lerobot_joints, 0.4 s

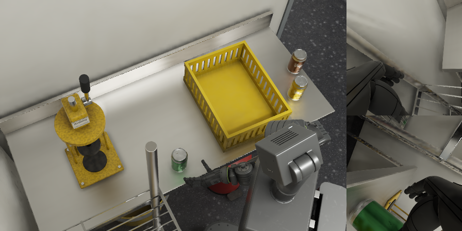R joints -37 34 -32 133 -56 -34 -19, 318 -150 987, 85 -41 -33, 38 91 -17, 81, tips 13 -10 103, 18 89 104, 3 90 105, -11 90 102, -24 88 86. L joints 64 68 -53 94 67 -68 23, 574 395 1192, 0 0 -100, -100 0 0, 81, tips 13 10 103, 18 -89 104, 3 -90 105, -11 -90 102, -24 -88 86. Torso joints 896. Camera 234 460 2556, 14 -46 -88, -95 -31 1
{"right_j1.pos": -36.9, "right_j2.pos": 33.8, "right_j3.pos": -32.0, "right_j4.pos": 132.7, "right_j5.pos": -56.2, "right_j6.pos": -34.1, "right_j7.pos": -19.1, "right_grip.pos": 100, "right_thumb_x.pos": 12.6, "right_thumb_y.pos": -10.4, "right_thumb_z.pos": 103.3, "right_index_x.pos": 17.7, "right_index_y.pos": 89.0, "right_index_z.pos": 104.3, "right_middle_x.pos": 3.3, "right_middle_y.pos": 89.7, "right_middle_z.pos": 105.3, "right_ring_x.pos": -10.5, "right_ring_y.pos": 90.0, "right_ring_z.pos": 102.2, "right_little_x.pos": -23.7, "right_little_y.pos": 87.9, "right_little_z.pos": 85.7, "left_j1.pos": 63.6, "left_j2.pos": 67.7, "left_j3.pos": -53.1, "left_j4.pos": 93.6, "left_j5.pos": 67.1, "left_j6.pos": -68.3, "left_j7.pos": 22.8, "left_grip.pos": 100, "left_thumb_x.pos": 12.7, "left_thumb_y.pos": 10.4, "left_thumb_z.pos": 103.3, "left_index_x.pos": 17.7, "left_index_y.pos": -89.0, "left_index_z.pos": 104.3, "left_middle_x.pos": 3.3, "left_middle_y.pos": -89.5, "left_middle_z.pos": 105.3, "left_ring_x.pos": -10.5, "left_ring_y.pos": -90.1, "left_ring_z.pos": 102.1, "left_little_x.pos": -23.6, "left_little_y.pos": -87.9, "left_little_z.pos": 85.7, "t1.pos": 896.1}

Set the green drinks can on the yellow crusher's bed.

{"right_j1.pos": -36.1, "right_j2.pos": 33.3, "right_j3.pos": -31.5, "right_j4.pos": 130.4, "right_j5.pos": -56.4, "right_j6.pos": -32.7, "right_j7.pos": -17.9, "right_grip.pos": 100, "right_thumb_x.pos": 12.5, "right_thumb_y.pos": -10.3, "right_thumb_z.pos": 103.3, "right_index_x.pos": 17.8, "right_index_y.pos": 89.0, "right_index_z.pos": 104.3, "right_middle_x.pos": 3.3, "right_middle_y.pos": 89.6, "right_middle_z.pos": 105.3, "right_ring_x.pos": -10.6, "right_ring_y.pos": 89.9, "right_ring_z.pos": 102.2, "right_little_x.pos": -23.7, "right_little_y.pos": 87.8, "right_little_z.pos": 85.8, "left_j1.pos": 63.5, "left_j2.pos": 67.8, "left_j3.pos": -53.1, "left_j4.pos": 93.7, "left_j5.pos": 67.1, "left_j6.pos": -68.3, "left_j7.pos": 22.9, "left_grip.pos": 100, "left_thumb_x.pos": 12.7, "left_thumb_y.pos": 10.4, "left_thumb_z.pos": 103.3, "left_index_x.pos": 17.7, "left_index_y.pos": -89.0, "left_index_z.pos": 104.3, "left_middle_x.pos": 3.3, "left_middle_y.pos": -89.5, "left_middle_z.pos": 105.3, "left_ring_x.pos": -10.5, "left_ring_y.pos": -90.1, "left_ring_z.pos": 102.1, "left_little_x.pos": -23.6, "left_little_y.pos": -87.9, "left_little_z.pos": 85.7, "t1.pos": 896.1}
